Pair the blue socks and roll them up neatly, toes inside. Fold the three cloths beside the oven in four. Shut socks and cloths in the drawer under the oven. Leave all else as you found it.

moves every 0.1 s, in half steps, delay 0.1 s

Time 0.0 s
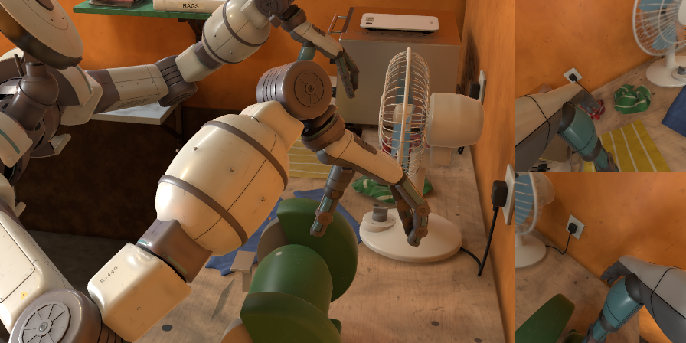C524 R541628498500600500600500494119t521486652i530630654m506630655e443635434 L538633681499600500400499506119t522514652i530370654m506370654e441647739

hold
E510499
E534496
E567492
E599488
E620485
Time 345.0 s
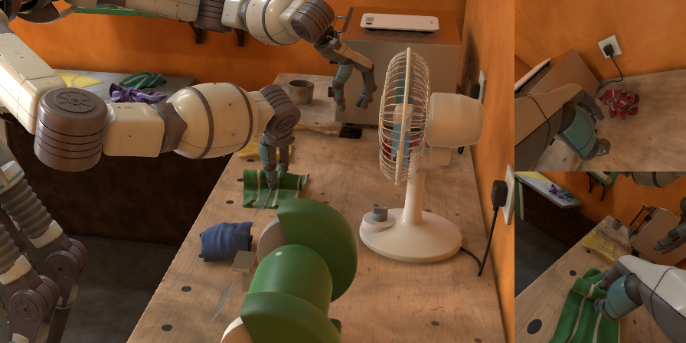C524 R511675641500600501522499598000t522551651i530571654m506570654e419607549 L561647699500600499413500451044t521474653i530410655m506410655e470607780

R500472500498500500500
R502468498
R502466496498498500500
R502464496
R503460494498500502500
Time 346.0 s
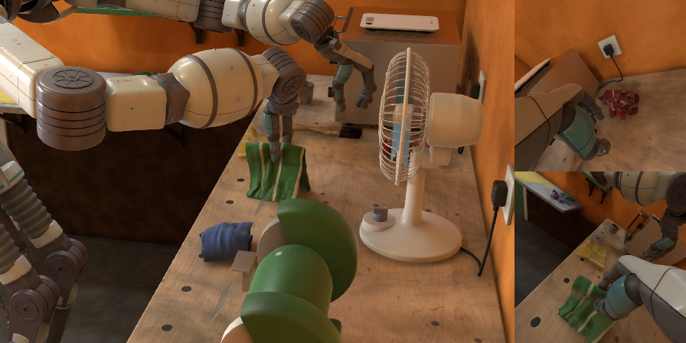C524 R512655637499600496520504598000t522551651i530571654m506570654e421597547 L561647699500600499413500451044t521474653i530410655m506410655e470608780

R509468483496500500500
R508472479496500500500
R510472479498498500500
R508476479
R508480479498500500500
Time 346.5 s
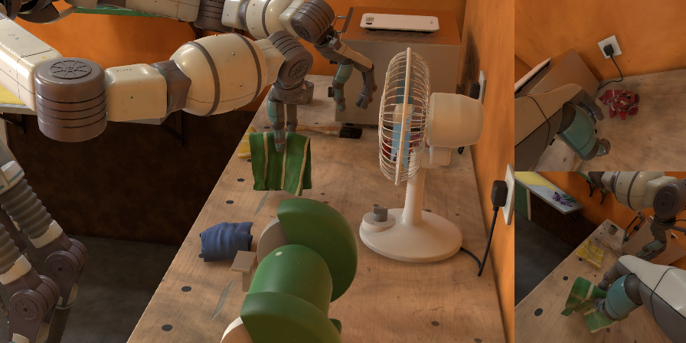C524 R514648632499600495519505598000t522551651i530571654m506570654e421594547 L561647699500600499413500451044t521474653i530410655m506410655e470608780

R508484479
R507486483498500500500
hold
R502498498
hold
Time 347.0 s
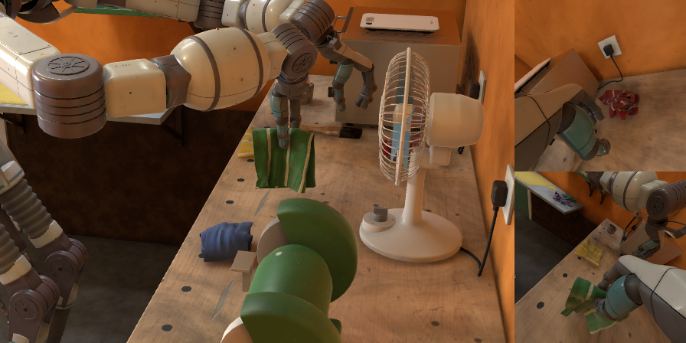C524 R516645629499600493519507598000t522551651i530571654m506570654e421592546 L561647699500600499413500451044t521474653i530410655m506410655e470608780

hold
hold
hold
hold
hold
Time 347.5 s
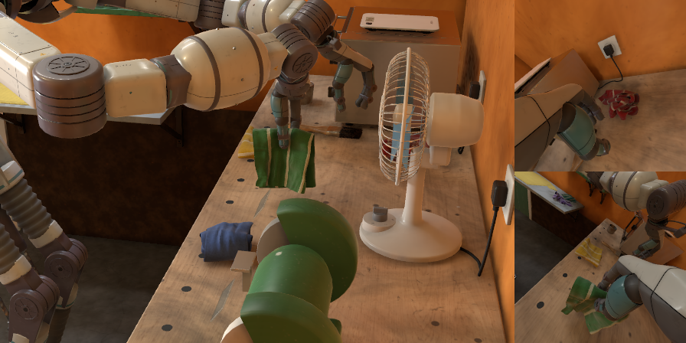C524 R516645629499600493519507598000t522551651i530571654m506570654e421592546 L561647699500600499413500451044t521474653i530410655m506410655e470608780

hold
hold
hold
hold
hold
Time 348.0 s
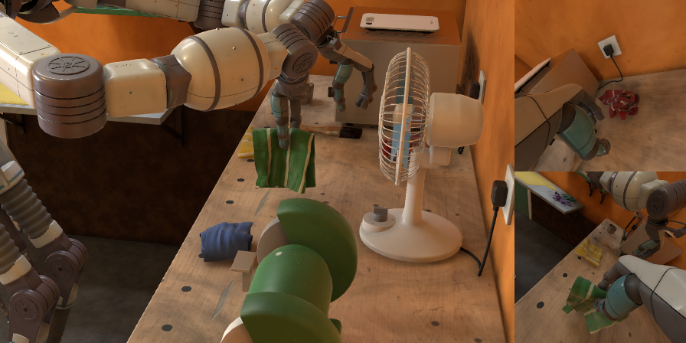C524 R516645629499600493519507598000t522551651i530571654m506570654e421592546 L561647699500600499413500451044t521474653i530410655m506410655e470608780

hold
hold
hold
hold
hold
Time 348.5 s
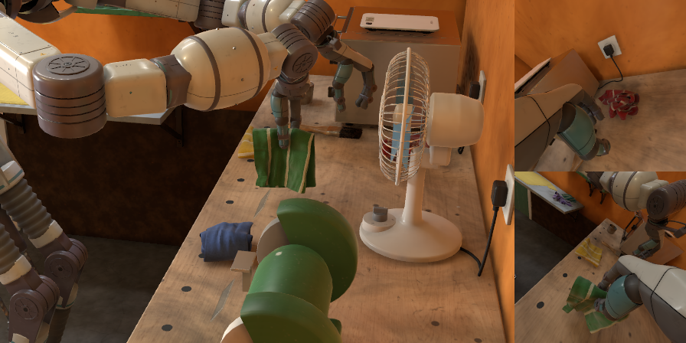C524 R516645629499600493519507598000t522551651i530571654m506570654e421592546 L561647699500600499413500451044t521474653i530410655m506410655e470608780

R497500508
R493500517
R492500521e504494504
R490500523e506490503
R488500525e504496502
